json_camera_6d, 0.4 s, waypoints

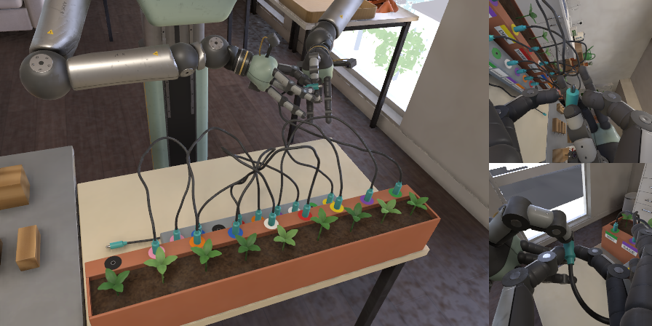R 149 -182 919, 94 33 8, -17 68 -71, 7, tips 0 -14 144, 23 78 145, 0 10 146, -23 83 143. L 168 -175 915, -18 68 -72, -22 -74 -64, 25, tips 0 22 129, 23 -101 130, 0 -20 130, -23 -100 131. Base. Camera 711, 7 -76 -64
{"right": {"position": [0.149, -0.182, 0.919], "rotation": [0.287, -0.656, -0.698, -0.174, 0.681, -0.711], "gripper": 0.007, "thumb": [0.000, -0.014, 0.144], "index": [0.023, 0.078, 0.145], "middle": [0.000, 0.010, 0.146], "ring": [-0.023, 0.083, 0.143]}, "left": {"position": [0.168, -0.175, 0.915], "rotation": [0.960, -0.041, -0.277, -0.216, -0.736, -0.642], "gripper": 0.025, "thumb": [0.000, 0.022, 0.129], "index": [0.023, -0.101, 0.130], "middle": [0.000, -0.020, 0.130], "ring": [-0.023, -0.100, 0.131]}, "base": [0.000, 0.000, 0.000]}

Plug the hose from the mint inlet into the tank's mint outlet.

{"right": {"position": [0.149, -0.182, 0.919], "rotation": [0.287, -0.656, -0.698, -0.174, 0.681, -0.711], "gripper": 0.000, "thumb": [0.000, 0.014, 0.128], "index": [0.023, 0.078, 0.145], "middle": [0.000, -0.032, 0.115], "ring": [-0.023, 0.083, 0.143]}, "left": {"position": [0.173, -0.179, 0.918], "rotation": [0.960, -0.041, -0.277, -0.216, -0.736, -0.642], "gripper": 0.024, "thumb": [0.000, 0.022, 0.129], "index": [0.023, -0.102, 0.129], "middle": [0.000, -0.020, 0.130], "ring": [-0.023, -0.102, 0.129]}, "base": [0.000, 0.000, 0.000]}
